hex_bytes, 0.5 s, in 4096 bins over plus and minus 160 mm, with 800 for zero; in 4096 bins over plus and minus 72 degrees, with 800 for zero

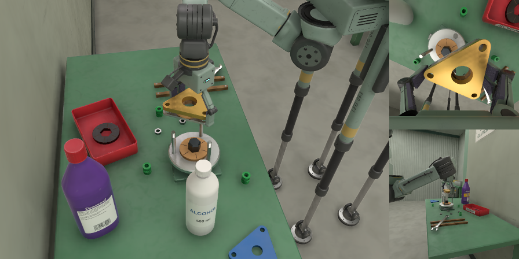R 9 650 672, 0 100 0, -67 0 74, 104. Base. Camera 816, 1 73 68, 100 -2 0

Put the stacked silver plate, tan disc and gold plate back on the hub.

8AE6598FC7FB7FF823370800800800
